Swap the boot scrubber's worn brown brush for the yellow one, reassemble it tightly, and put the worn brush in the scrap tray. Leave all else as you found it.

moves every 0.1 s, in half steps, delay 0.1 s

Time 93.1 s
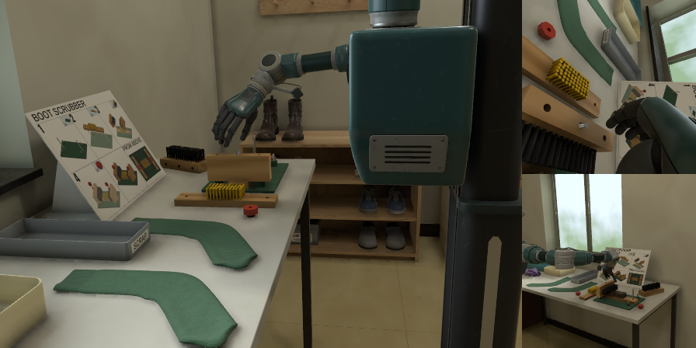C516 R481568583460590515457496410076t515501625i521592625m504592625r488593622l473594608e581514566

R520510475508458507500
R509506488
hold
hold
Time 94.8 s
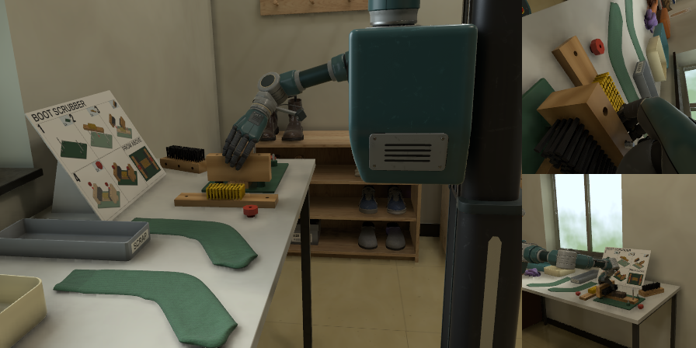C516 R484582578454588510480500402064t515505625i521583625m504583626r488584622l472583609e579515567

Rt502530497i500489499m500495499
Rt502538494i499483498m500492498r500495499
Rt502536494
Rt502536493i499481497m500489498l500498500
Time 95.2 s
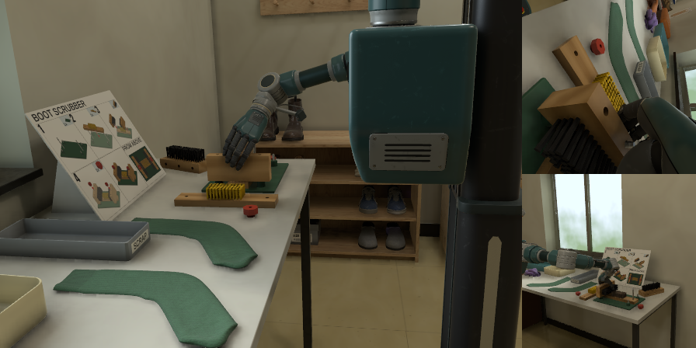C516 R484582579454588510480501402060t515507625i521582625m504583625r487583622l472581609e579515567

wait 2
R502494496
R502488496
R501476497
R501462497
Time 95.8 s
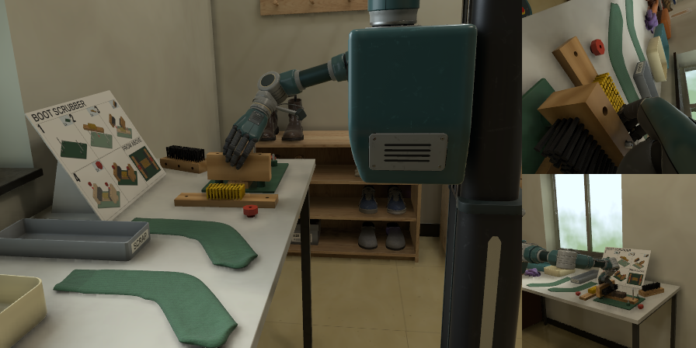C516 R484581579454588510481501402060t515507624i521582625m504582625r487582622l472579609e579515567

R501446497
R502436496
R502426496
R501424497
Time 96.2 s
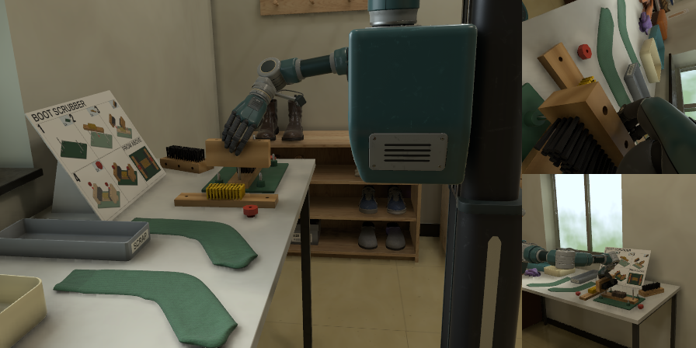C516 R484571579454588510480501402060t516507624i520582625m504582625r487582621l472579609e581515566

R500438496
R500456496
R501476497
Rt499536493i500481497
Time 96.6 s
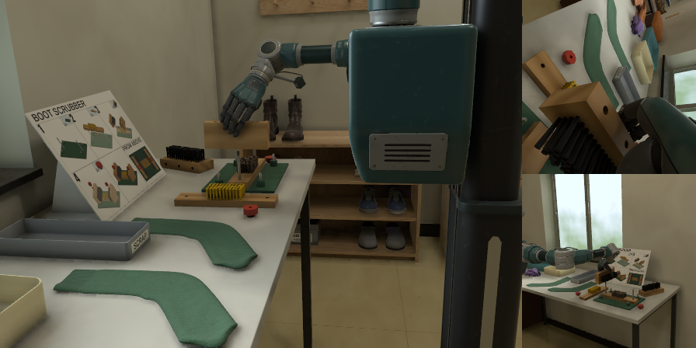C516 R484559578454588510480500402060t516507624i520582625m504582625r487582621l472579609e582514566

hold
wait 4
R502498496
hold
hold
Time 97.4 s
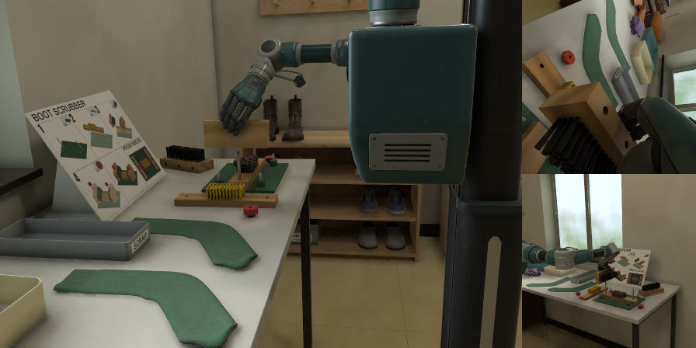C516 R484559578454588510480500402060t516507624i521582625m504582625r487582621l472579609e581514566

hold
R491482501500512500500
R479468503500526500500
R463476503500544500500
R452498505500556500500t498536493
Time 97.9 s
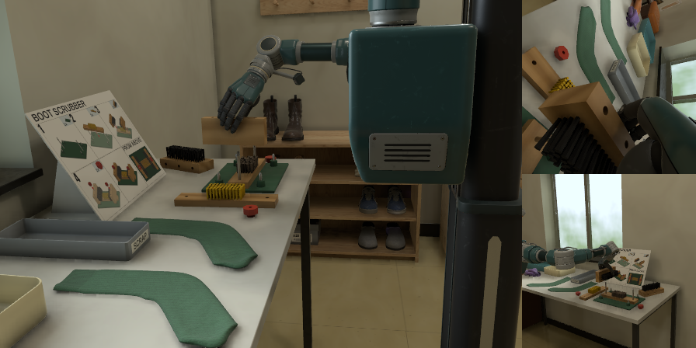C516 R482557579455588514472500404060t516507624i521582625m504582625r487582621l472579609e582514566

R444512507500562500500
R442512508500564500500
R442512508502564499500
R443512510502566499500
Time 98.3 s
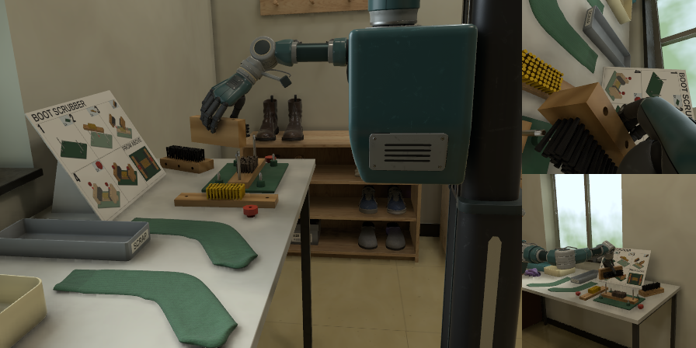C516 R471558582465589531435501424060t514507624i521582625m504583625r487583621l472579609e580514566

R442514508500564500500
R441516509500564500500
R441524509501564502500
R442532511501564502500
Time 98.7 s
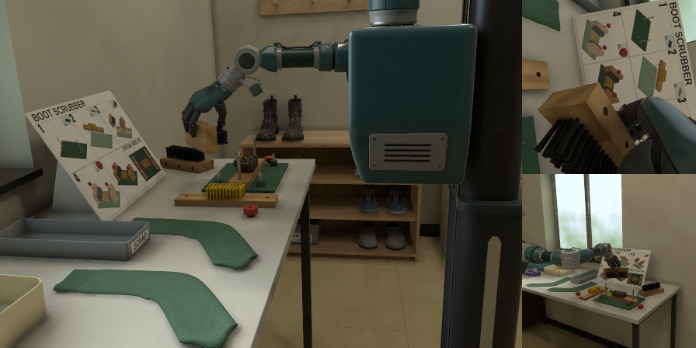C516 R460562585484589543408502461060t514507624i521582625m504583625r487583621l472579609e570517568

R450536510503556501500e426520504
R461538509502544499500
R472536507502532499500
R480536502500524500500
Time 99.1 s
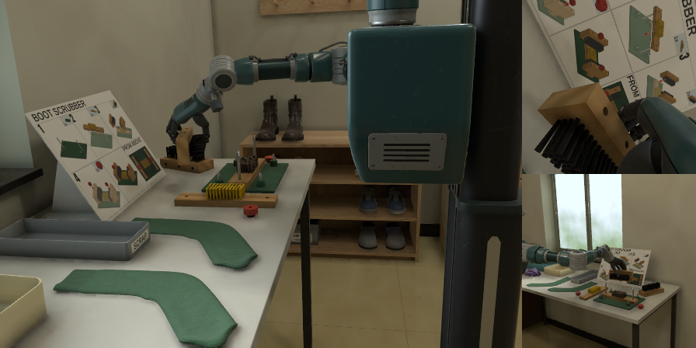C516 R449569588502589546400502499060t514508624i521582625m504583625r487583621l472579609e555521569

R485534502501518502500
R489536502502514499500
R493536500502510499500
R495536499500508500500
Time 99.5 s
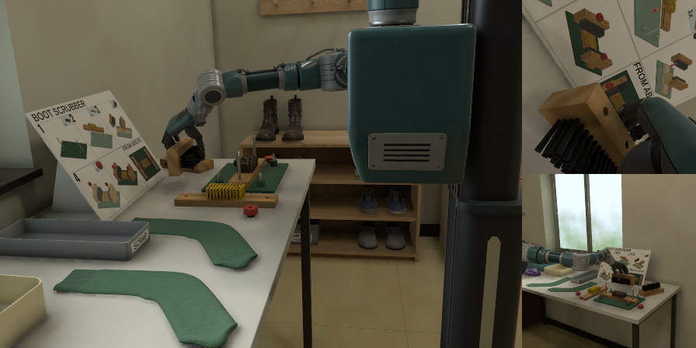C516 R446577589508589545401502514060t514508624i521582625m504583625r487583621l472579609e548525569

R499536498t501536494
R501536497
R501534497
R501530497t500528496i500486498m501492498r501496500
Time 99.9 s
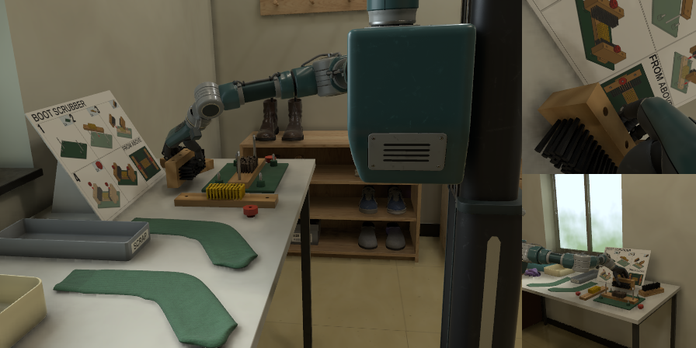C516 R445586589510589545402503517060t514507624i521582625m504583625r487583621l472579609e546527568

R501520497t500510500i500495500m500497500r500499500
R501508497t500499500i500501500m500501500r500501500l500501500
Rt500499500i500502500m500502500l500502500
Rt500499500i500502500m500502500r500502500l500503500
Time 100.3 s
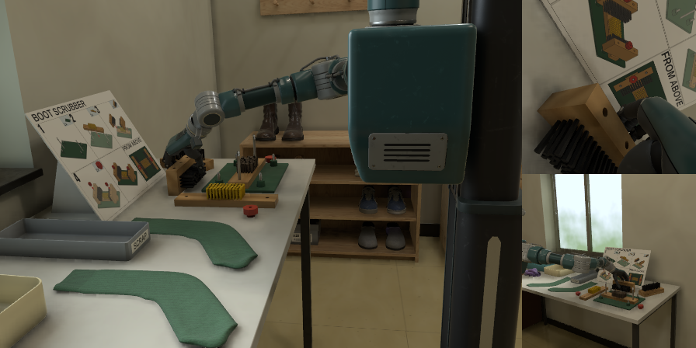C516 R445590589510589545402502517062t514505624i521582625m504583625r487583622l472579609e545529568

Rt500499500i500502500m500503500r500503500
R503500498t501496500i500505500m500505500r500506500l500506500
Rt501495500i500508500m500507500r500508500l500511499
Rt501497500l501509499
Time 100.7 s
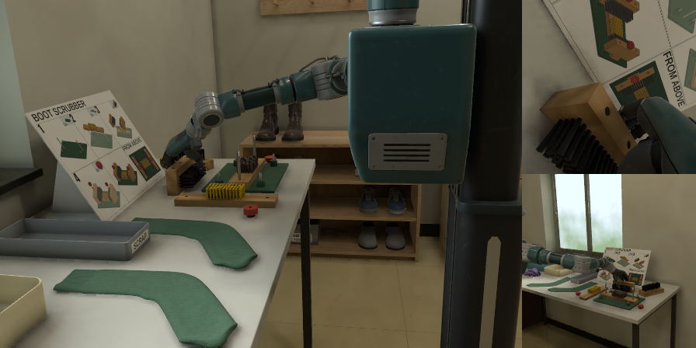C516 R445591589510589545402503517068t514503624i521586625m504587625r487587622l472583609e545529568

Rl501504499
Rt500501500l500502499
hold
R502496499
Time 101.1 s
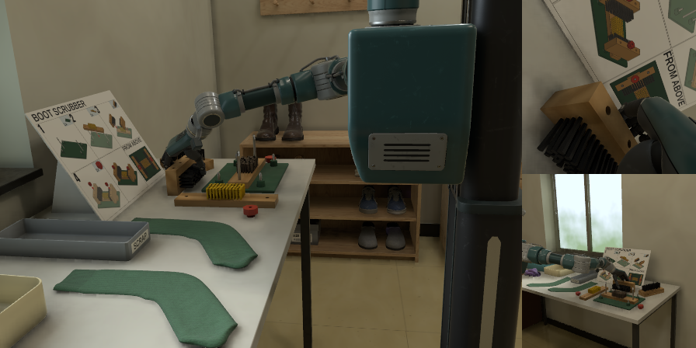C516 R445591589510589545402503517077t515500624i521592625m504592625r487593622l473591609e545529568

hold
hold
hold
R501472497
R502444499t500503500i500497500m500497500r500497500l500498501
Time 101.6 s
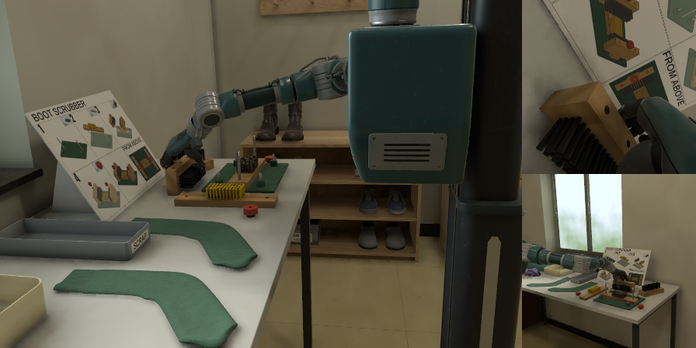C516 R445590589510589545402503517076t515501624i521592625m504592625r487593622l473590609e545529568

R509418499498502501500t500505500i500495500m500495500r500495500l500496500
R525418504491502501500i500495500r500495500
R557440515478502501500t500505500i500495500m500495500r500495500
R592472527464502502500t500501500i500499500m501500500
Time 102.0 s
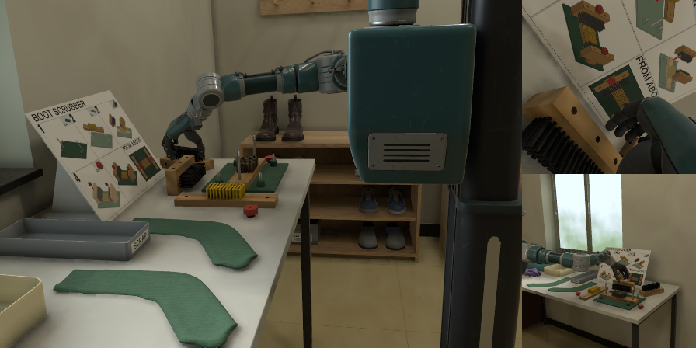C516 R447577590510590543402503518068t515505624i521588625m504588625r487588622l473586609e549525569

R611494532458504504500t501509500i500495500m500498500
R614502533455504503500t500502500i500498500r500499500
R613504531455504503500t500506500i500496500m500497500
R609504531458504504500t500498500i500501500m500499500
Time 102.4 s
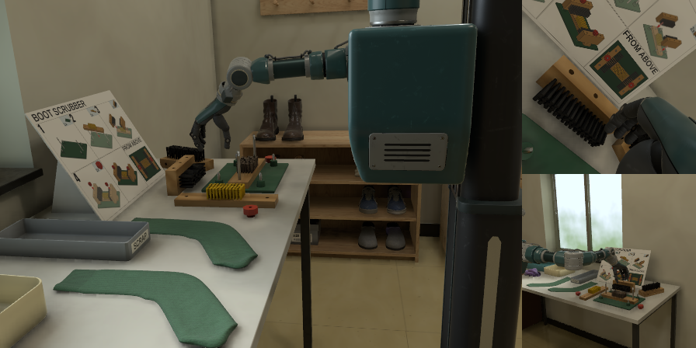C516 R468574595509598516402506519059t515511624i521584625m504586625r487585622l473586609e568518569

R591506525465504504500i500501500
R567510519473502502500
R535508508484500500500t500499500e512500497
R512502500e504508500
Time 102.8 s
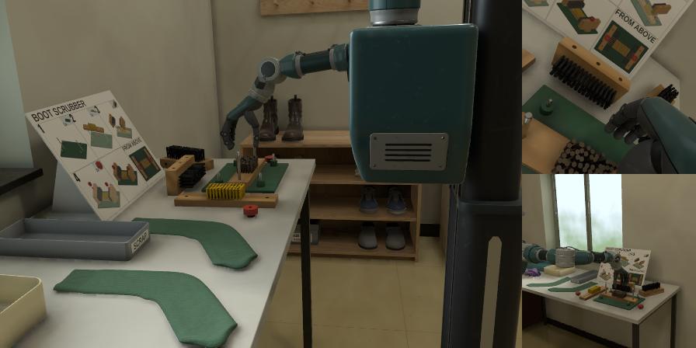C516 R487576600506599491402508519060t515510624i521584625m504584625r487585622l473586609e581513566

hold
hold
R501518497
R499534498
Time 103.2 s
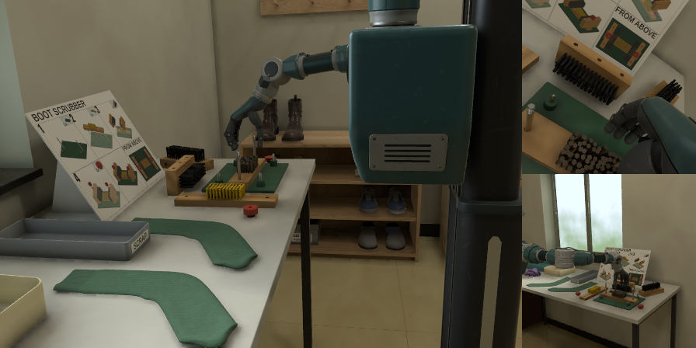C516 R488576600506599489402508519060t515509624i521584625m504584625r487585622l473586609e581514566

R499542498
R499536498t500502500i500497500m500497500r500497500l500496500
R502534499t500505500i500495500m500495500r500495500l500494500
R501530497i500495500m500495500r500495500l500494500
